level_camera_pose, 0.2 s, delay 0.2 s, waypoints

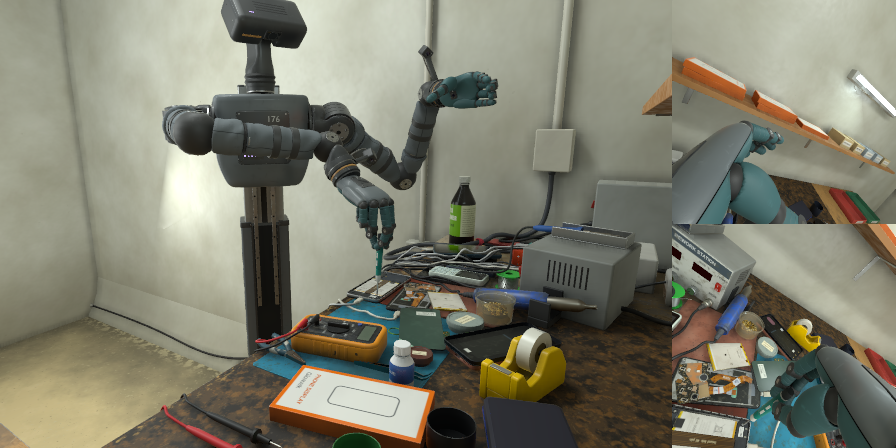R 80 219 814, 10 99 -9, 64 -13 -75, 0, tips 14 39 123, 24 56 126, 6 53 125, -10 43 56, -22 42 51. L 250 -69 923, -39 24 -89, -87 23 44, 96, tips 15 12 123, 21 -106 124, 4 -106 125, -13 -107 122, -28 -104 102. Camera 342, 0 22 98, 100 1 0
R520555453510599491564487425000t500500500i500500500m500500500r500500500l500500500 L562483481461524411413523544096t500500500i500500500m500500500r500500500l500500500

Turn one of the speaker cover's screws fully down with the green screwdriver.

R520555454505599488530488405000t501513495i497490496m500494497 L562483481461525411413523544096
